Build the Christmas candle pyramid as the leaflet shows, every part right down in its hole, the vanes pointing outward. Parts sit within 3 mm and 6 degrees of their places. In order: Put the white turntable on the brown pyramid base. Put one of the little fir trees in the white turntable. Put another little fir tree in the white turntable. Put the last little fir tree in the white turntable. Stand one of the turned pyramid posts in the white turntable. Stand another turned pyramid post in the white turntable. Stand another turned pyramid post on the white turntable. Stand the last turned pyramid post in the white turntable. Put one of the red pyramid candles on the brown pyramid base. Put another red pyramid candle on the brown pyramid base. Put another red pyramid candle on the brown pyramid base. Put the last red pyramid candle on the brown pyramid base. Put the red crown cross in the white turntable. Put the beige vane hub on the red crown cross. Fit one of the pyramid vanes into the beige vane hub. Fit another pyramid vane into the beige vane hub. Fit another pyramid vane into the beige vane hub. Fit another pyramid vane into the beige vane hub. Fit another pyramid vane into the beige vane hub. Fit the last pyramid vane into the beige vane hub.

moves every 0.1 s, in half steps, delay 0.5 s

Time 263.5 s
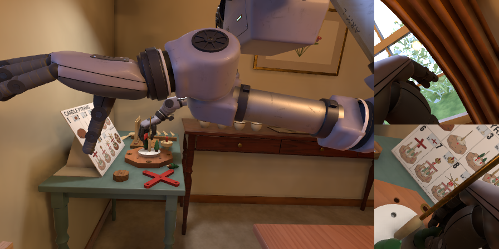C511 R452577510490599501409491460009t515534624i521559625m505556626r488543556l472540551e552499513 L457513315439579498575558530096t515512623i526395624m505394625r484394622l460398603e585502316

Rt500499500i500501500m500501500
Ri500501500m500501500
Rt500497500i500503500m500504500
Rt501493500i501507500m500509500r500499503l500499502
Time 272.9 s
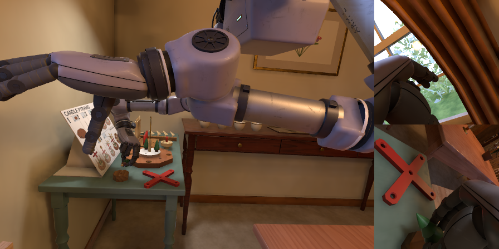C511 R443582450487597481584500445023t515525624i522562626m505565625r488543556l472540551e502512459 L457513315439579498575559530096t515512623i526395624m505394625r484394622l460398603e585502316

R499498534529474492500
R503498533529474492500
R508500529529474492500
R509500531529472495500
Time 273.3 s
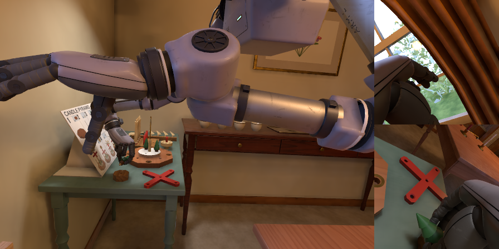C511 R440582456500600497593499462023t515525624i522562626m505565625r488543556l472540551e488504453 L457513315439579498575559530096t515512623i526395624m505394625r484394622l460398603e585502316

R511498530529472498500
R515498532529474498500
R518498529530474499500
R517498528531474501500
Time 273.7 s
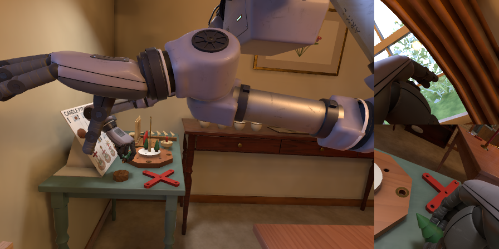C511 R440582464504598520598499483023t515525624i522562626m505565625r488543556l472540551e482499449 L457513315439579498575558530096t515512623i526395624m505394625r484394622l460398603e585502316

R518498526530474502500
R518498529530474502500
R519498531529474505500
R519498528528474506500
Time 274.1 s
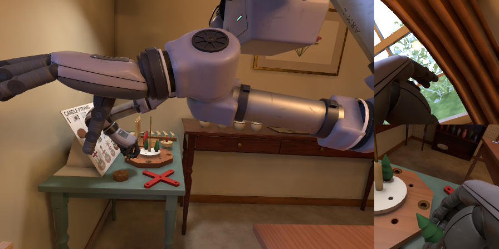C511 R442580470500592538600500500023t515525624i522562626m505565625r488543556l472540551e487502445 L457513315439579498575558530096t515512623i526395624m505394625r484394622l460398603e585502316

R521498527528474506500
R522498528529474508500
R522498528529474511500
R522496528527474512500
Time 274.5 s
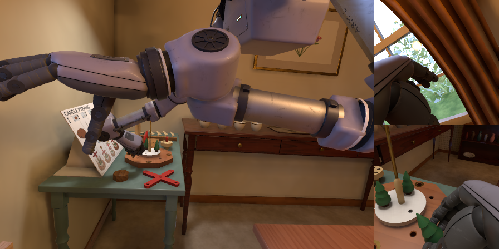C511 R446579478488581557598500521023t515525624i522562626m505565625r488543556l472540551e496508442 L457513315439579498576558530096t515512623i526395624m505394625r484394622l460398603e585502315

R522496528525474513500
R522498531527474515500
R522500531525472516500
R523500530525474516500
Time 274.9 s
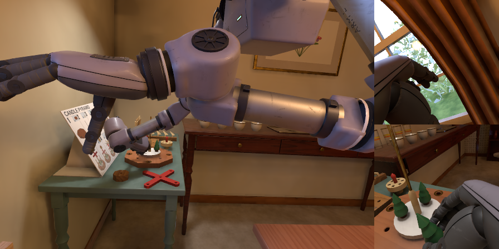C511 R449578483474569567593500537023t515525624i522562626m505565625r488543556l472540551e509513442 L457513315439579498576558530096t515512623i526395624m505394625r484394622l460398603e585502315

R520508522520478512500
R512516516513484510500
R505512509508490507500
R502506503
